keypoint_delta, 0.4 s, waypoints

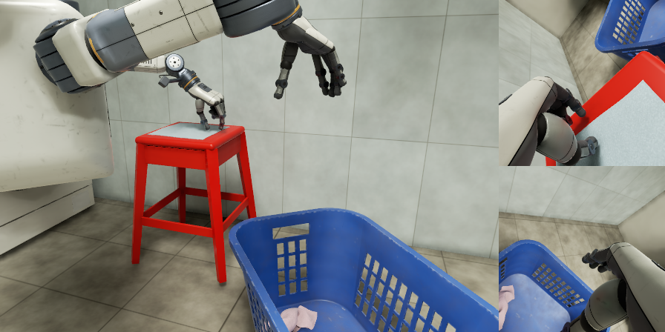R 107 85 733, 0 100 -1, 88 1 47, 96, tips 15 -12 123, 21 106 124, 4 106 125, -13 107 122, -28 104 102. L -114 242 1161, 14 98 13, -92 8 38, 18, tips 15 -23 124, 15 -70 125, 6 -44 74, -10 -41 66, -22 -39 60. Camera 715, 0 31 95, 100 1 0

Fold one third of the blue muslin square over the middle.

R500500500t500500500 L500509501503500496495501499t500501500i500500500m500500499r500500499l501500499
